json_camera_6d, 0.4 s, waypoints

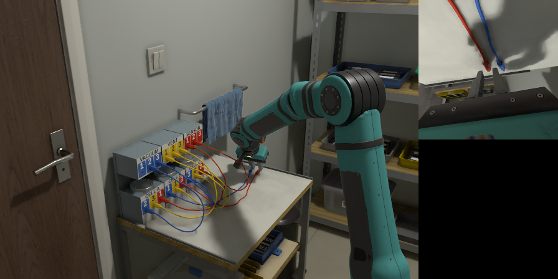R 185 105 1635, 27 58 77, -89 -16 43, 20. Base. Camera 769, -2 -92 -39
{"arm": {"position": [0.185, 0.105, 1.635], "rotation": [-0.369, 0.800, -0.472, -0.889, -0.155, 0.432], "gripper": 0.020}, "base": [0.000, 0.000, 0.000]}

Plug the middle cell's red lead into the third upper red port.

{"arm": {"position": [0.184, 0.109, 1.634], "rotation": [-0.364, 0.801, -0.476, -0.893, -0.153, 0.424], "gripper": 0.020}, "base": [0.000, 0.000, 0.000]}
